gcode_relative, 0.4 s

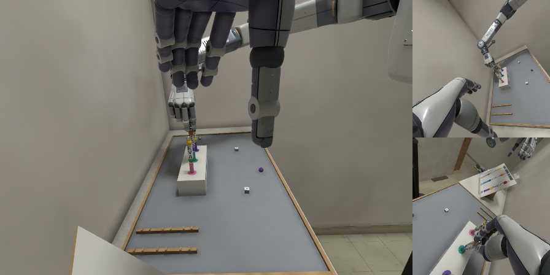R 562 -264 188, 0 -1 -100, -7 100 -1, 1, tips 14 39 124, 25 54 126, 5 55 125, -10 40 61, -21 40 55. L 479 151 364, 11 -23 -97, -40 88 -26, 96, tips 15 12 123, 21 -106 124, 4 -106 125, -13 -107 122, -28 -104 102. Base. Camera 493 349 408, 3 -92 -39, -100 -1 -7

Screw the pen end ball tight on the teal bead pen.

T1 G91 G1 X-1.0 Y0.3 Z-0.2 A0.2 B0.1 C-35.6 S0.0
T1 M100 (thumb) -0.9 0.3 -0.2
T1 M100 (ring) 0.1 0.5 -1.3
T1 M100 (little) -0.3 -0.2 -1.0
